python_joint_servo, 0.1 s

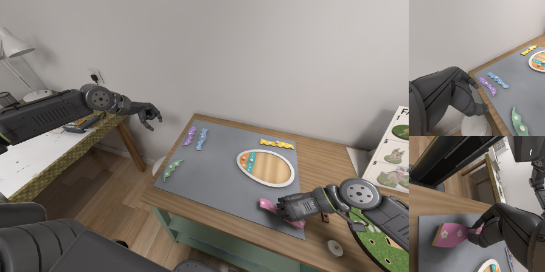R joints 38 59 -54 117 103 -69 -95, 375 -146 50, 24 26 -93, -65 76 4, 4, tips 13 25 105, 14 47 106, 5 36 60, -8 34 53, -18 33 49. L joints 116 90 -118 111 100 -44 19, 481 350 188, 1 -41 -91, -100 7 -5, 25, tips 12 -14 104, 13 -65 106, 5 -37 62, -8 -34 55, -18 -33 50. Torso joints 690. Base. Camera 129 28 563, 67 24 -71, 34 -94 0
right.servo_j([0.671, 1.038, -0.944, 2.045, 1.794, -1.196, -1.657])
right.gripper.move(0.004)
right.move_thumb(0.013, 0.025, 0.105)
right.move_index(0.014, 0.047, 0.106)
right.move_middle(0.005, 0.036, 0.060)
right.move_ring(-0.008, 0.034, 0.053)
right.move_little(-0.018, 0.033, 0.049)
left.servo_j([2.033, 1.571, -2.065, 1.934, 1.751, -0.764, 0.338])
left.gripper.move(0.025)
left.move_thumb(0.012, -0.014, 0.104)
left.move_index(0.013, -0.065, 0.106)
left.move_middle(0.005, -0.037, 0.062)
left.move_ring(-0.008, -0.034, 0.055)
left.move_little(-0.018, -0.033, 0.050)
torso.move(0.690)
base.move(0.000, 0.000, 0.000)

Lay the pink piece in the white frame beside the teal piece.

right.servo_j([0.708, 1.055, -0.910, 2.114, 1.728, -1.107, -1.400])
right.gripper.move(0.000)
right.move_thumb(0.013, 0.029, 0.104)
right.move_index(0.014, 0.043, 0.104)
right.move_little(-0.018, 0.033, 0.050)
left.move_thumb(0.013, -0.014, 0.104)
left.move_index(0.012, -0.065, 0.105)
left.move_little(-0.018, -0.033, 0.049)
